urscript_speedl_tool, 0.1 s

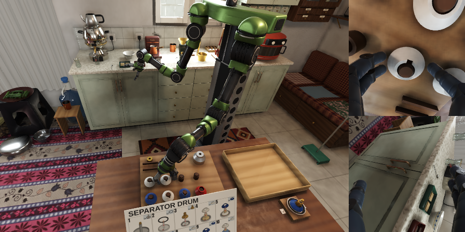R -360 751 1511, -74 62 26, -59 -79 20, 126, tips 0 -75 146, 12 74 147, -12 74 147. L 3 869 519, 0 100 0, -87 0 -49, 64, tips 0 41 145, 12 -40 147, -12 -40 147. Base. Camera 902, 4 64 77, 100 -6 0

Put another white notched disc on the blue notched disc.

speedl(in_tool([0.000, 0.000, 0.000, 0.00, 0.00, 0.00]), a=5) # right
rq_move(0) # right
set_thumb([0.000, 0.000, 0.000]) # right
set_index([0.000, 0.000, 0.000]) # right
set_middle([0.000, 0.000, 0.000]) # right
speedl(in_tool([0.005, 0.006, 0.003, 0.01, 0.00, 0.09]), a=5) # left
rq_move(157) # left
set_thumb([0.000, -0.020, 0.000]) # left
set_index([0.000, 0.020, 0.000]) # left
set_middle([0.000, 0.000, 0.000]) # left
set_base([0.000, 0.000, 0.00])
